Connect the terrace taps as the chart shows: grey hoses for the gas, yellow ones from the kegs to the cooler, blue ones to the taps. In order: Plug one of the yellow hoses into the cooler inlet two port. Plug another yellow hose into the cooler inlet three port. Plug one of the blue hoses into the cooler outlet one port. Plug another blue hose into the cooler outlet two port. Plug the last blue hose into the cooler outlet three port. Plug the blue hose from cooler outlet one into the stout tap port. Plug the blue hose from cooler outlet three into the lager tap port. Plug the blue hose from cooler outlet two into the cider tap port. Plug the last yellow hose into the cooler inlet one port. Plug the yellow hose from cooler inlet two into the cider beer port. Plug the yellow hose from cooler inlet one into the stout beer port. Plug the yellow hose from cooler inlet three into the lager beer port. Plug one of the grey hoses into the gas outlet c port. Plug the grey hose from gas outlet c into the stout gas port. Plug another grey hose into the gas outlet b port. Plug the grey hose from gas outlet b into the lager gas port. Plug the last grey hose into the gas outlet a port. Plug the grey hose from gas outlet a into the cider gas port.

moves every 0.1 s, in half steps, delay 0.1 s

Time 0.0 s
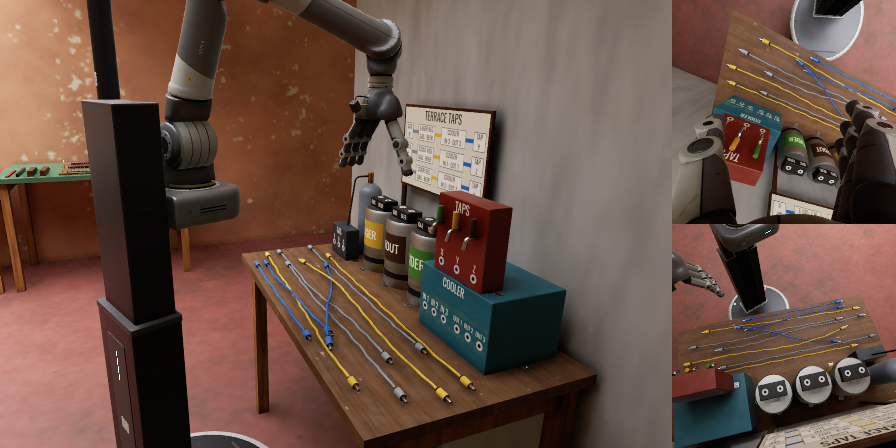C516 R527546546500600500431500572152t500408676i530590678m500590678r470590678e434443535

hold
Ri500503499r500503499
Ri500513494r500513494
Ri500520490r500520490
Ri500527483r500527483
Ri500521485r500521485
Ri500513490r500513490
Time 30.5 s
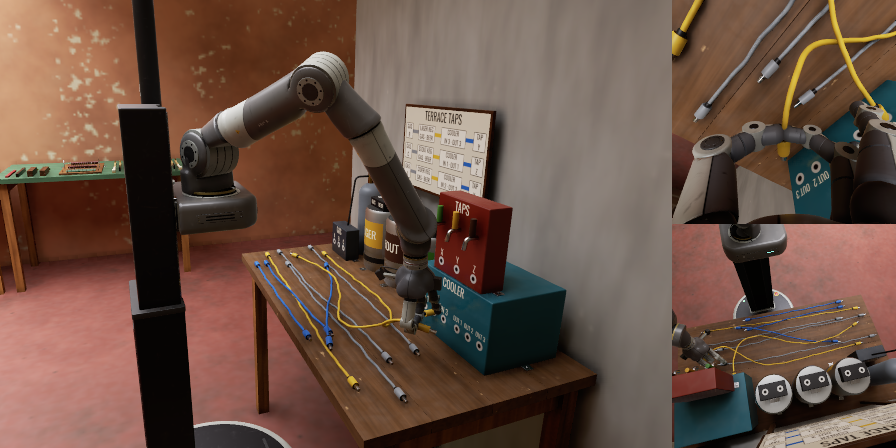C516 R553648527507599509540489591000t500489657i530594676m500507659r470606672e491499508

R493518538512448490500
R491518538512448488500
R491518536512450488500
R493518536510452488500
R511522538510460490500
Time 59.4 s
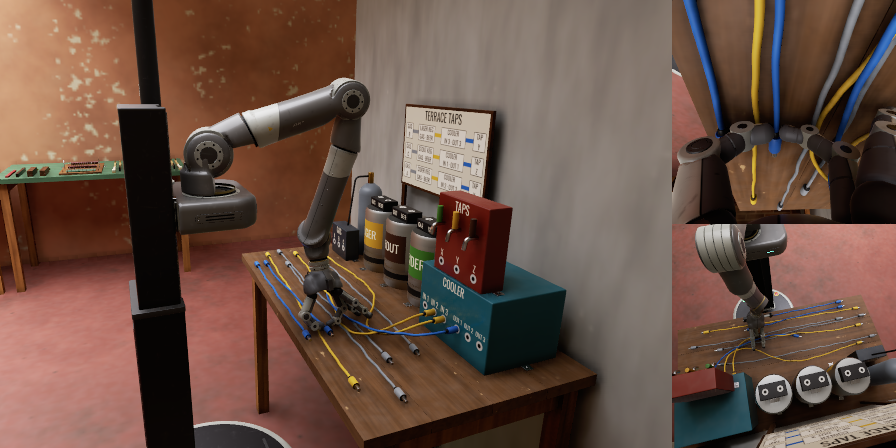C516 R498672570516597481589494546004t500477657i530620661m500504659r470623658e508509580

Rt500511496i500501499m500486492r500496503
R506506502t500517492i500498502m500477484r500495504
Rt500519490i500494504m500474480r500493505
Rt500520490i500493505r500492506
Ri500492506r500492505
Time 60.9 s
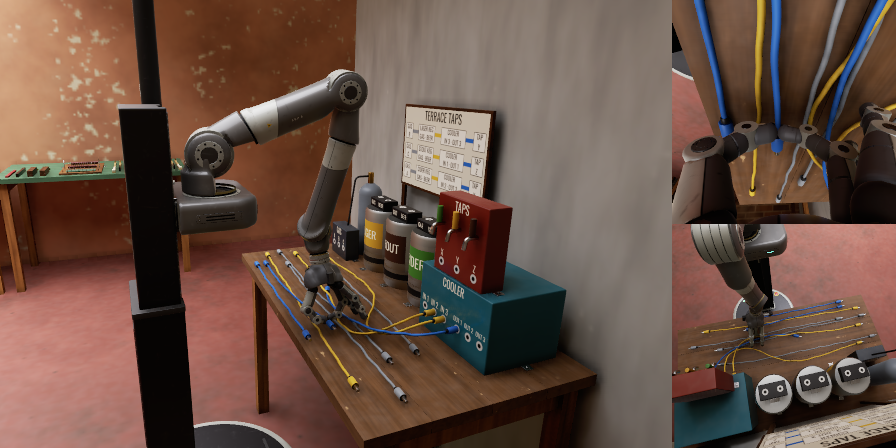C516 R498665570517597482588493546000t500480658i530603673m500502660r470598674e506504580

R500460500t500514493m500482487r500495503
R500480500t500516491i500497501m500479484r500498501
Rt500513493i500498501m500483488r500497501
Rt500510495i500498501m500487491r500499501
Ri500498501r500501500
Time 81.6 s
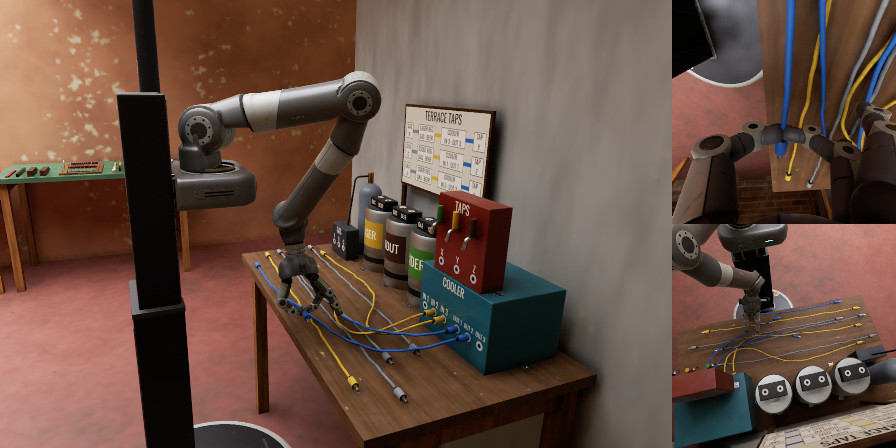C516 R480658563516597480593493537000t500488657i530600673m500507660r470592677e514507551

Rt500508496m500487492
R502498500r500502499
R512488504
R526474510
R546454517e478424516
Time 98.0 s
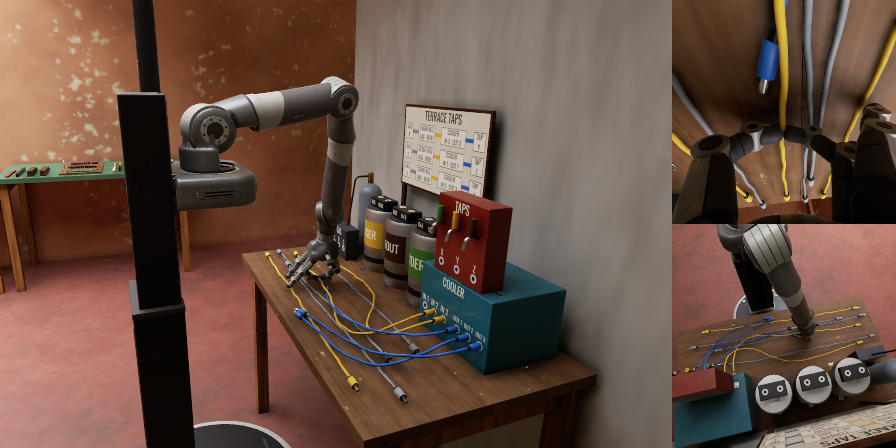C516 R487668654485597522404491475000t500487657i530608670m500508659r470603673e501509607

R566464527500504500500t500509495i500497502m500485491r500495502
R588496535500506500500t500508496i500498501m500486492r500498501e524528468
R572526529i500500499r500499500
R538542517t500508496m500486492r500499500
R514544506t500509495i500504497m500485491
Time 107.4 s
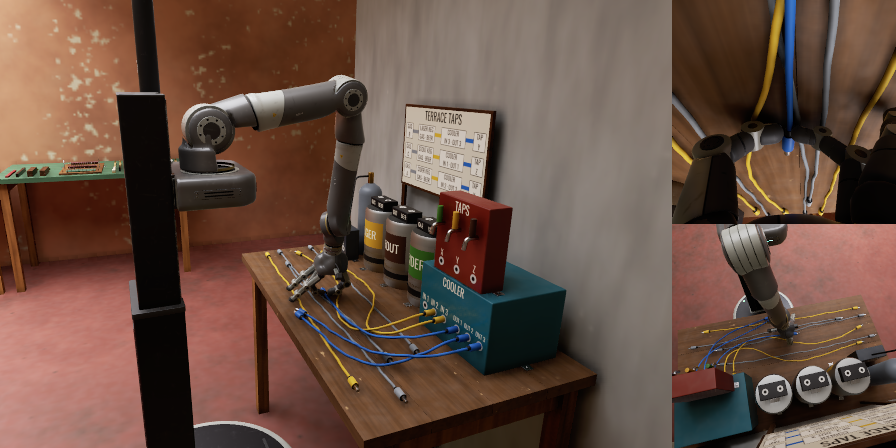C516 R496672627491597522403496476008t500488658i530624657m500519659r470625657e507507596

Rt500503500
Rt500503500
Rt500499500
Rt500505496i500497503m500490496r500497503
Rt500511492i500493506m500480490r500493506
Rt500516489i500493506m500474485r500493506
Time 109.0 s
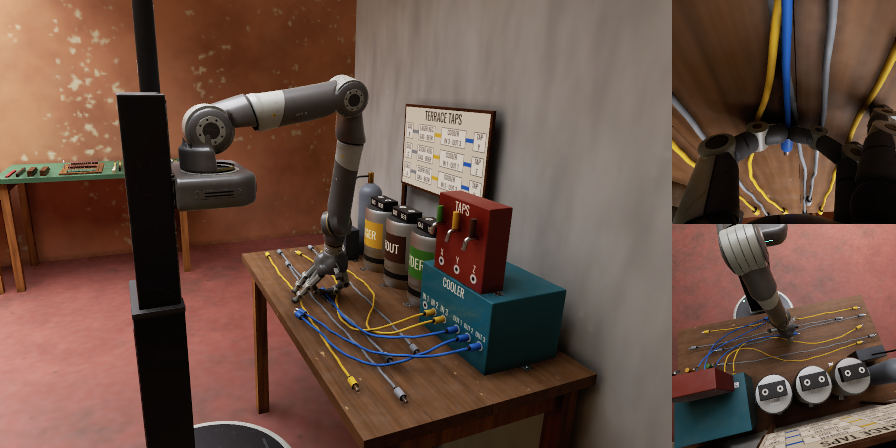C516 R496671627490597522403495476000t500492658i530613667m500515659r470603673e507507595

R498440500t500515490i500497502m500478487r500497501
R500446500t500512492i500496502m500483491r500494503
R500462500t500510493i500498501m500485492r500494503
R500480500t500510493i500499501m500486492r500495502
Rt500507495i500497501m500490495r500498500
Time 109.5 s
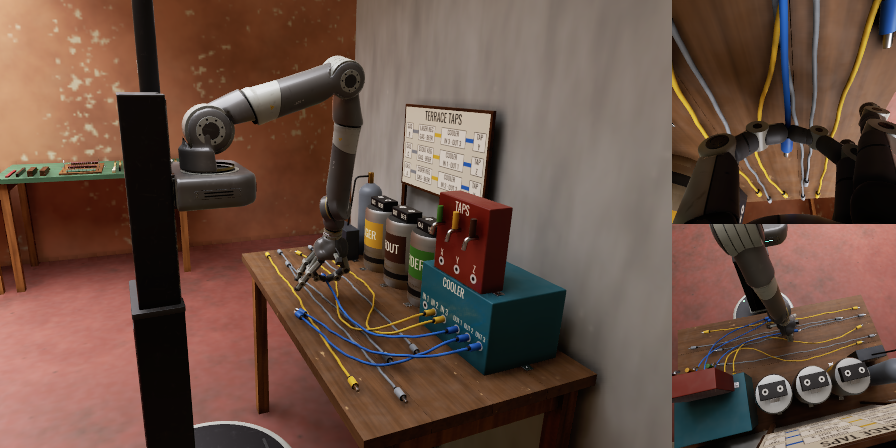C516 R496658627491597522403497476000t500492659i530605672m500515659r470595676e504494592

Rt500505496i500500499m500494497r500503498
Rt500504497i500504497m500496498r500510495
Ri500503498m500495498r500512494
R500500498t500505497i500502499m500494497r500510495
R506496492494500502500m500493497
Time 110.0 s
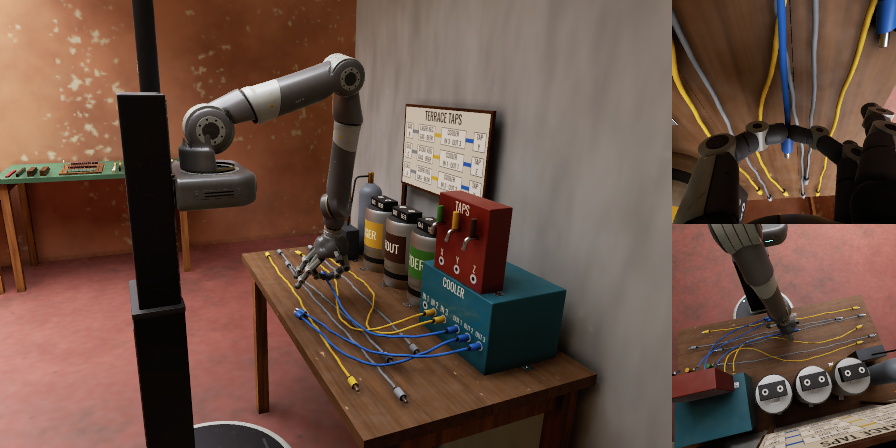C516 R496657628491597522403497476000t500492659i530606670m500515660r470601673e504494592

R512492484488502504500t500506496m500492496r500502499
R524484470480506506500i500499501m500491496r500499500
R533480458474510510500t500505496i500498501m500493497
R535480458472510510500t500504497i500501499m500495498r500502499
R531482462472508508500i500505497r500506497e496494506
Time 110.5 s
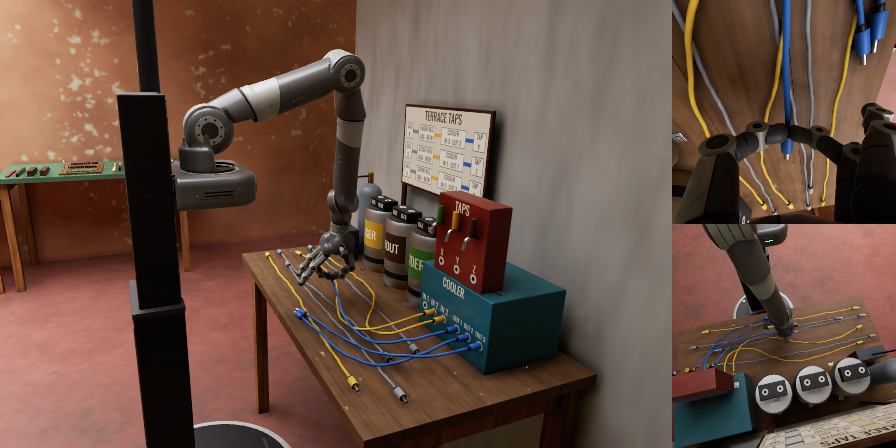C516 R500654621487599509402489481000t500492659i530606671m500515660r470605671e505491588

R528484464474508508500i500507495r500507496e494496512
R531484460472510508500i500506496r500506496
R545476443462512509500i500505496
R559468427452516509500r500503497
R563464419448518505500r500503498
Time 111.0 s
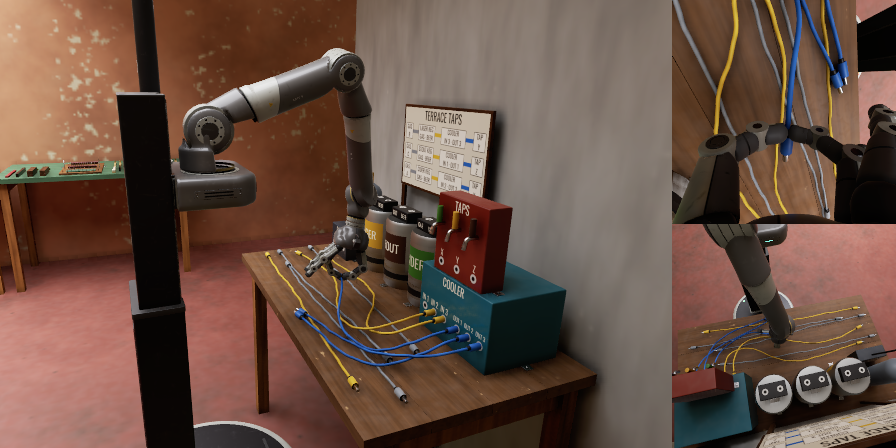C516 R511648606478595479403477498000t500492659i530614665m500515660r470614666e504492591

R563462413446518499500i500502499
R565462407446518491500
R565462405448518483500
R561462407452516473500
R557464409454512465500i500501499
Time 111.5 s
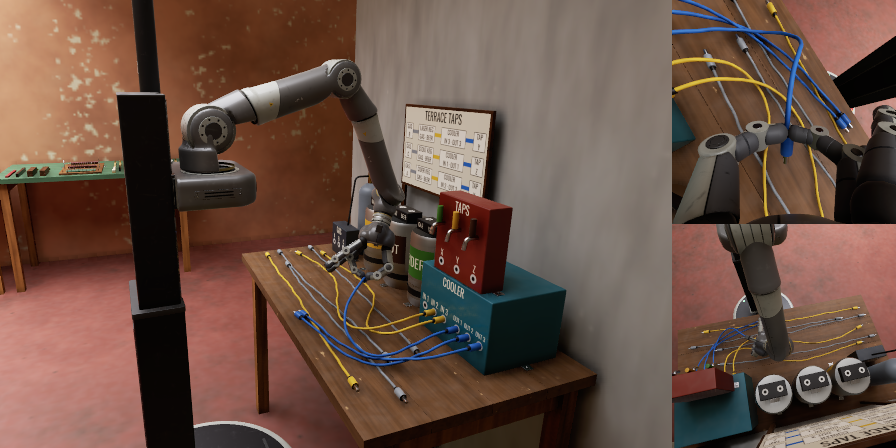C516 R527638583475580445404485523000t500492659i530617664m500515660r470617664e502497599

R551468415461508459500r500500499
R545470421467504454500i500500499
R539472427471500450500r500501499
R535476434473498448500
R531478440477494448500
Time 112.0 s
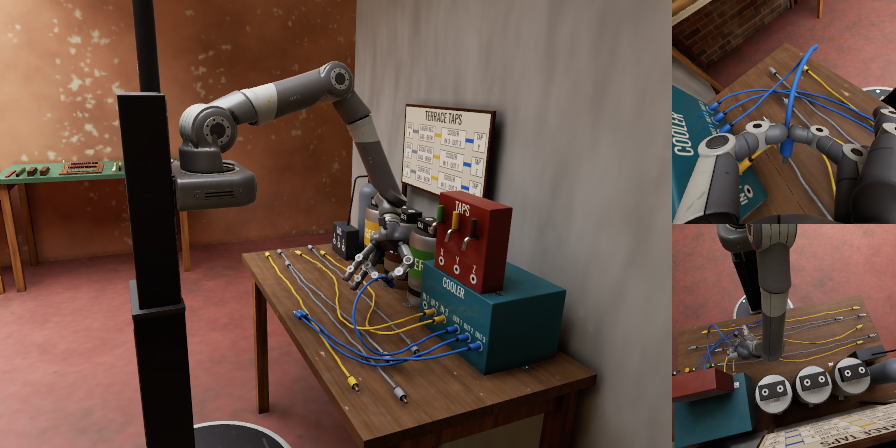C516 R541629560497563423410531529000t500492659i530616663m500515660r470616663e496499611

R527480444481492446500
R523482446483490446500
R521484446483490446500e443576579
R523484448485490446500
R525484450485488446500
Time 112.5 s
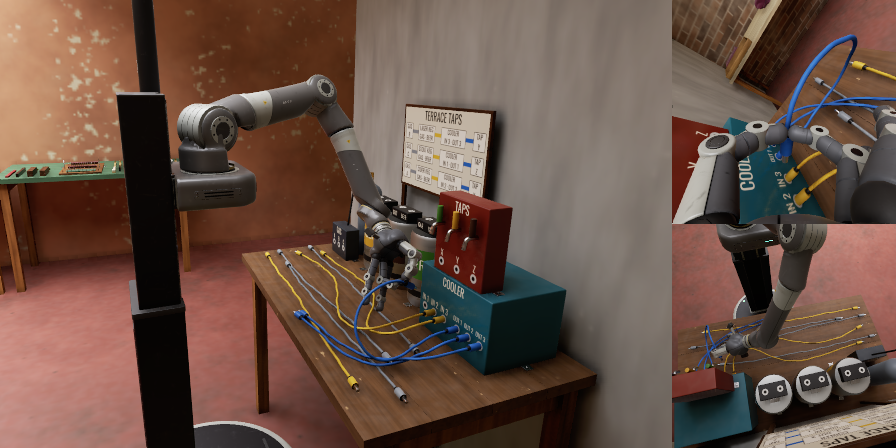C516 R550623542531539413440579514000t500492659i530617663m500515660r470617663e481516632

R525486448483488446500
R523484448483490446500
R525486448485490446500
R529486450485488448500
R541488461487490458500i500500501
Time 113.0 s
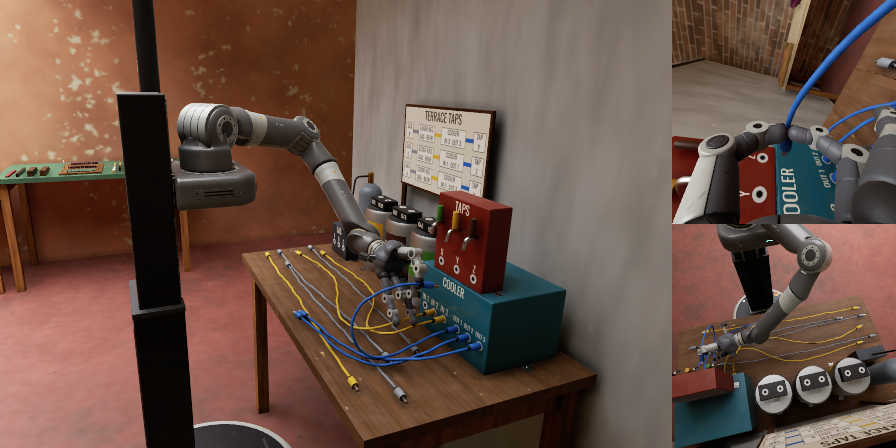C516 R556619530549509413481598499000t500492658i530617663m500515660r470617663e472544639

R552492475490494470500r500499501
R550496489496496484500i500499501
R540500497
R524498500i500499501r500499501
hold
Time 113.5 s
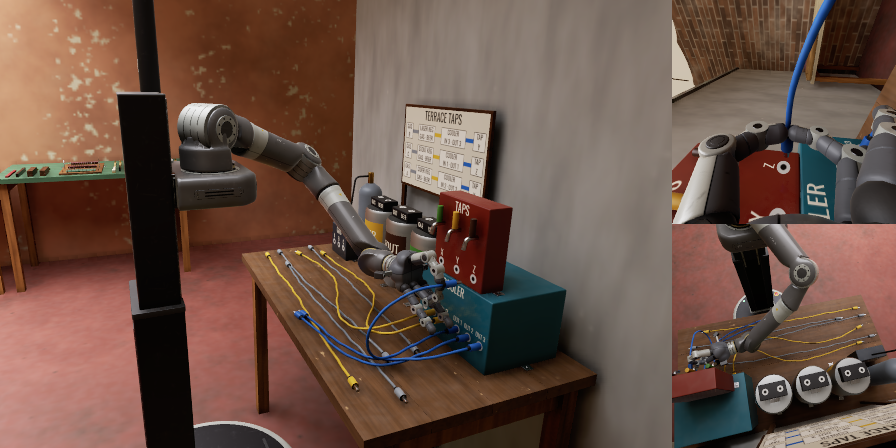C516 R568617524553490415506600492000t500492658i530616664m500515660r470616664e474560632

R502500500i500497502r500498502
Ri500499501r500498502
Ri500499500r500499500
Ri500499500r500503498
R500500502i500500499
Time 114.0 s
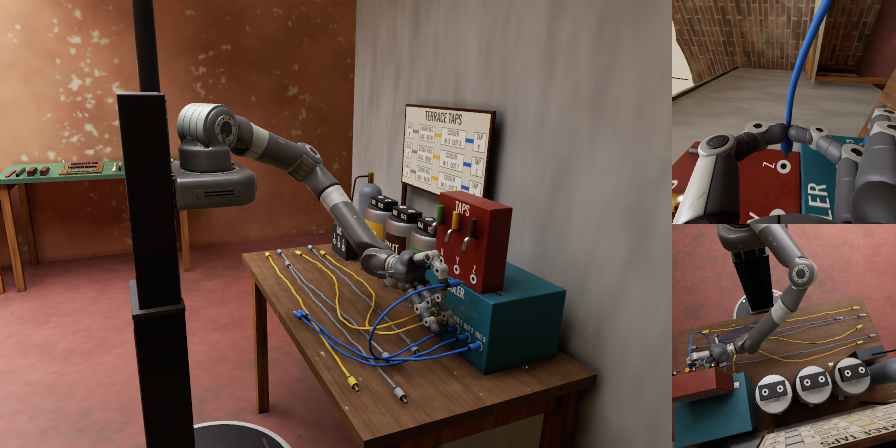C516 R570616524553490416506600492000t500492658i530615665m500515660r470615665e475560631

R506498508i500499500
R512498514500500498500
R514498514
R514498514
R514498508
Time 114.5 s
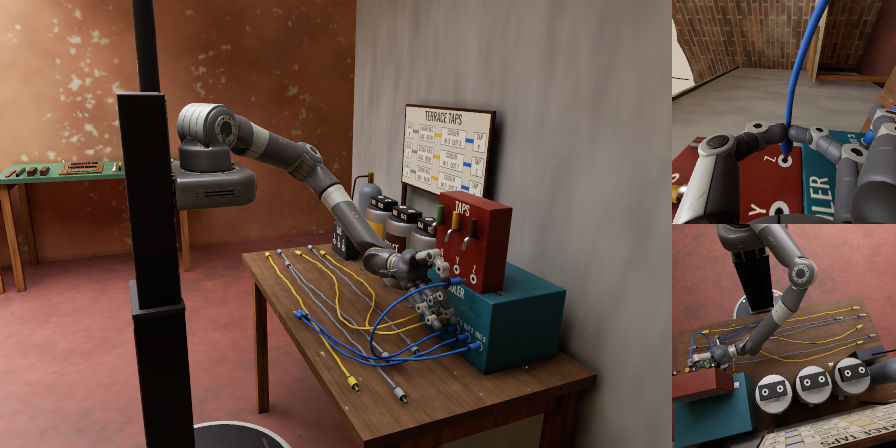C516 R572616526553490416506599492000t500492658i530613666m500515660r470616664e475559631

R514498500498498498500
R516498496i500500501
R516500496500500500500t500504497i500499502m500494497r500501499
R516500504500500502500t500505497i500497503r500500499
R514500508500498504500i500496503m500493497r500499500
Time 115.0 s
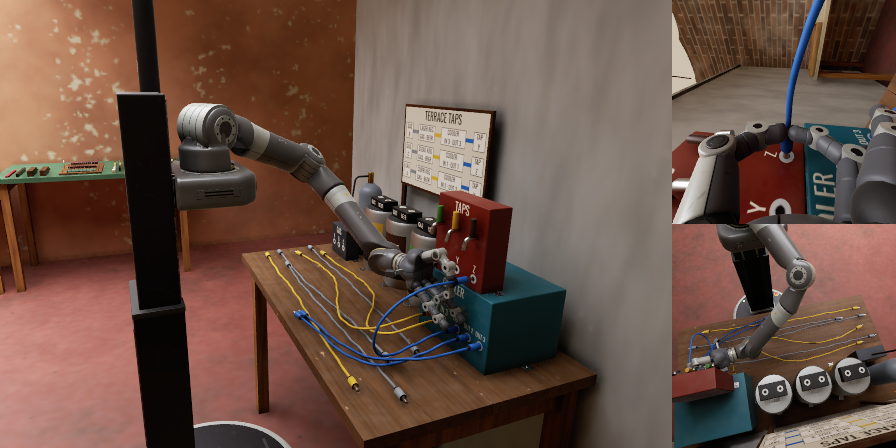C516 R576616527553489416507599492000t500492658i530613666m500515660r470616665e477560629

Rt500503498i500500499m500495498r500502499
R504500502t500504498i500501499
Rt500504497i500500499m500494497
Rt500505497m500493497
R504500504t500505496m500492496r500504497
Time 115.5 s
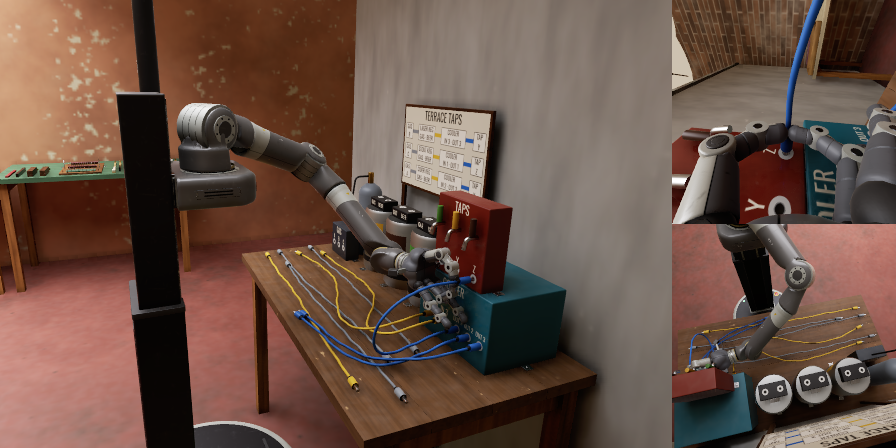C516 R577616528554490416506599492000t500493658i530611667m500515660r470613667e478559629

Rt500506496i500501500
Rm500491496
Rt500507495m500490495
hold
Rt500508495m500489494
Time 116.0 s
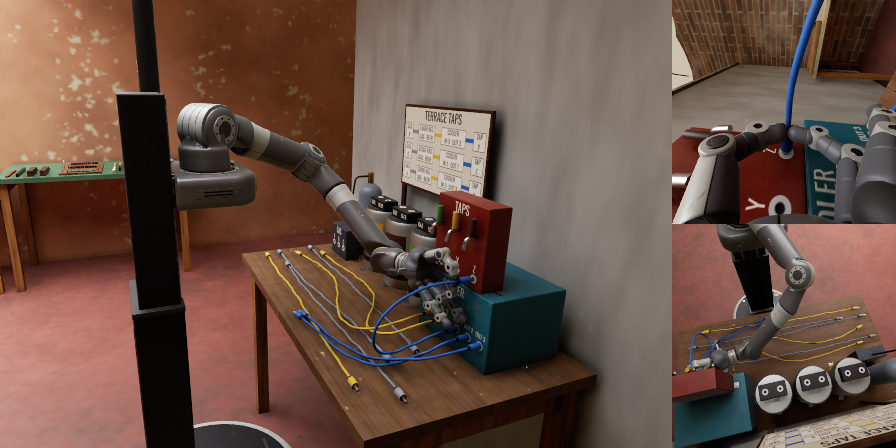C516 R577616528554490416506599491000t500493658i530611667m500515660r470617664e478559629

Ri500499501m500488494r500499500
Rt500508494i500498501m500487493
R502500500t500509494r500499501
Rm500486492r500494504
R504500502t500510493i500499501m500485492r500494504
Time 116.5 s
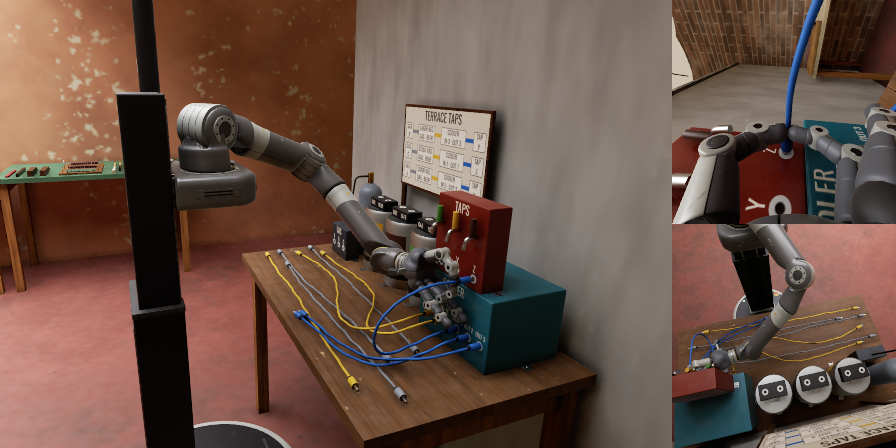C516 R577616528554490416506599492000t500493658i530609669m500515660r470616664e478559629

R508502504498500504500i500498501r500497502
R512502506496500506500m500484491r500497502
R520502508496498510500t500511492i500497501m500483490r500496502
R524502510496498512500m500484491r500497502
R522502512496498510500t500509494m500487493r500498501
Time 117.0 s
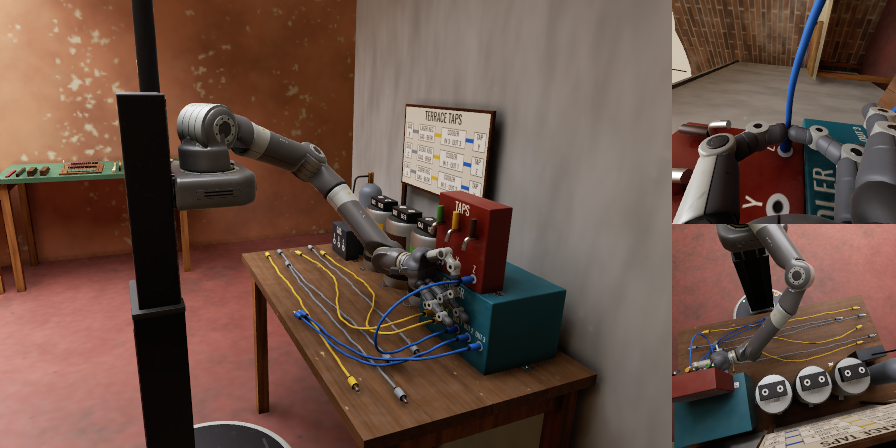C516 R579616528554490417501599489000t500493658i530606670m500515659r470608669e479559628

R524504516498496508500t500507495i500502499m500490495r500501500
R526504520t500504497i500504498m500494497r500502498
R524504522t500503498i500507496m500496498r500505496
R522504522t500504498i500507496m500495498r500506496
R522504524t500505497m500494497
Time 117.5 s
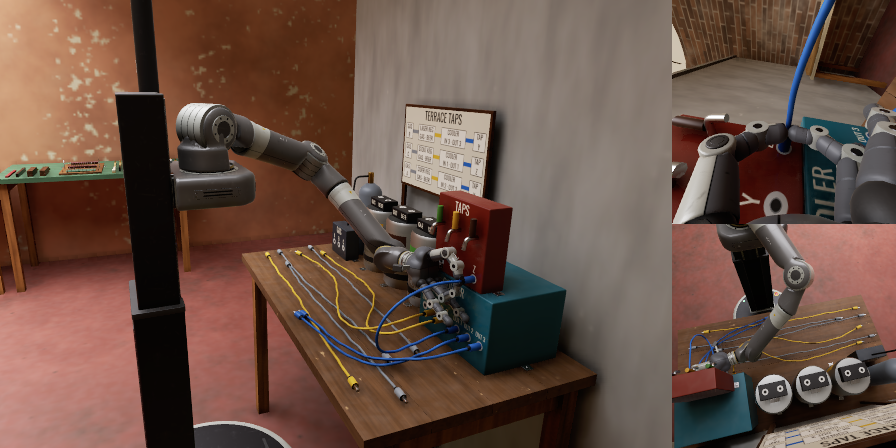C516 R580616529555491417497599487000t500492658i530609668m500515660r470609668e480558628

Rm500493497
hold
Rt500506496i500499501m500492496r500499500
Ri500498501m500491496r500498501
R522504522t500507495i500499501m500490495
R514504518500496500500i500499500r500499501
R506502512502498498500t500508495i500498501m500489494r500498501
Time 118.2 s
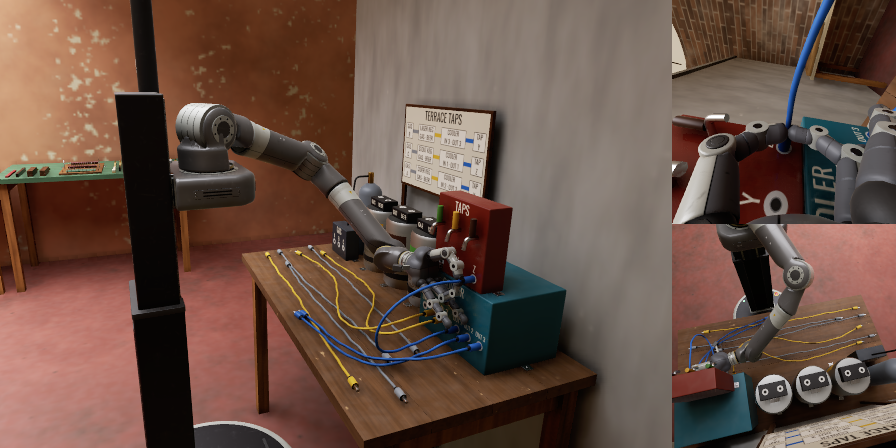C516 R580616529554491417497599487000t500492659i530613666m500515660r470613666e480558628

R498502506502498496500t500508494m500488493r500498501
R492500498502498496500t500509494i500498501m500487493r500498501
R490500496i500498501r500498501
R492500496500502498500t500510493i500498501m500486492r500498502
Ri500498501m500485492r500497502
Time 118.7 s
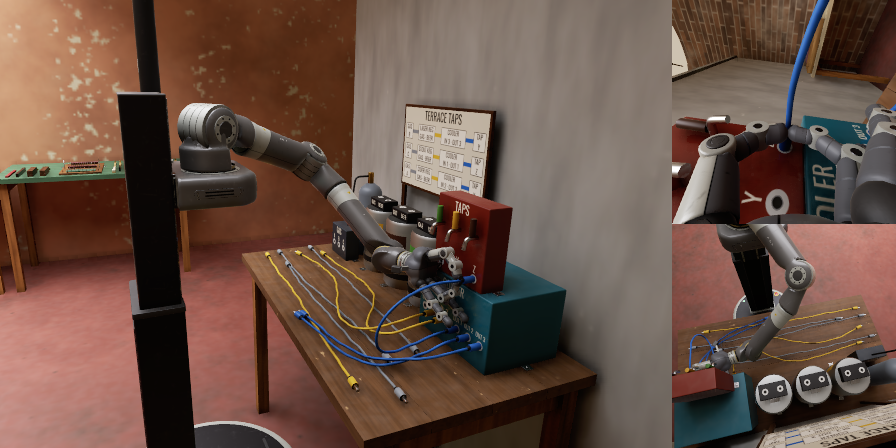C516 R580616529556491417500599489000t500493659i530610668m500515660r470610667e478559629

Rt500511492i500498501m500484491
Ri500498502r500497502
Rt500512492i500498502m500483490r500497502
hold
R494500496t500506494i500503498m500488493r500502498
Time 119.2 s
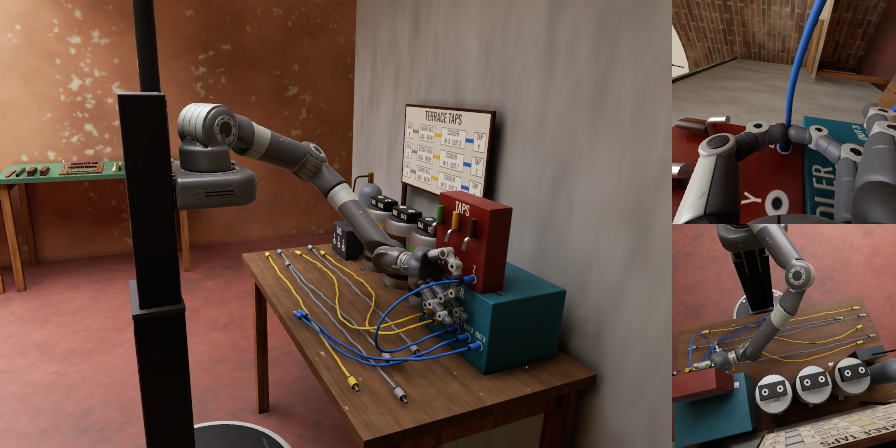C516 R580616529555491417500599489000t500493659i530607670m500515660r470608669e479559629

R496500498t500494497i500512491m500497497r500508495
R498500498t500486499i500516489m500504500r500511492
R498502500t500486500i500514490m500506501r500511492
R498500504m500507501r500511491
R494502512t500495500m500503500r500507494
